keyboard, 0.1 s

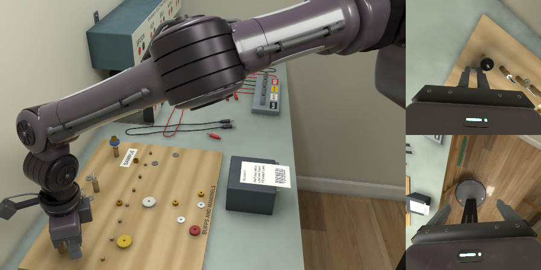R 459 313 857, 0 100 0, 95 0 30, 110. L -246 597 454, 0 100 0, -31 0 95, 17. Base. Camera 635, 1 58 82, 100 -1 0

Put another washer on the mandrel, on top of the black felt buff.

R> d1 L> r15 x17
